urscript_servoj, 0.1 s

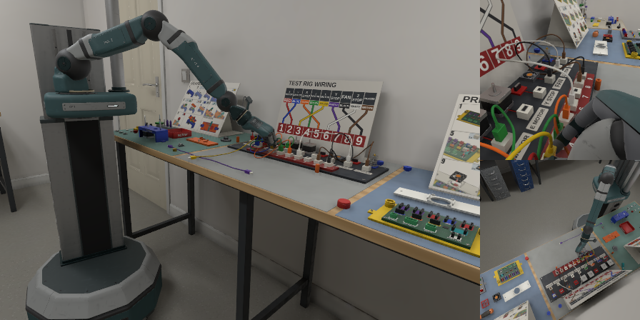R joints -52 61 80 -9 56, 483 606 49, -17 60 -78, 98 19 -6, 1, tips 17 36 124, 16 60 126, 7 45 63. Torso joints 642. Base. Camera 1343 -94 297, -81 52 -27, 54 84 3
servoj([-0.9128, 1.0589, 1.3907, -0.1511, 0.9742])
rq_move(251)
set_thumb([0.017, 0.036, 0.124])
set_index([0.016, 0.060, 0.126])
set_middle([0.007, 0.045, 0.063])
set_torso([0.642])
set_base([0.000, 0.000, 0.0000])

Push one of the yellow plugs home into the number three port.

servoj([-0.9171, 1.0881, 1.3637, -0.1408, 0.9782])
rq_move(255)
set_thumb([0.019, 0.068, 0.108])
set_index([0.022, 0.026, 0.108])
set_middle([0.006, 0.045, 0.063])
